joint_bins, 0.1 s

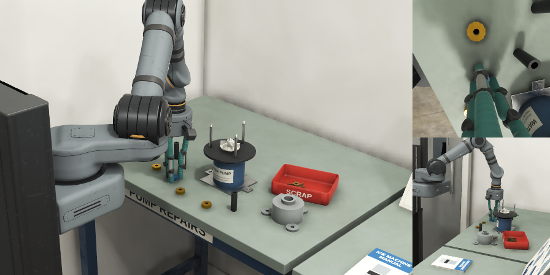R joints 36 -73 48 106 -7 31 -92, 482 127 14, -1 0 -100, 87 50 -1, 23. Torso joints 820. Base. Camera -686 -1116 912, 66 63 -42, 70 -72 2

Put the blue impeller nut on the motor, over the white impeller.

128 128 126 128 128 129 128 31 128 128 128 128
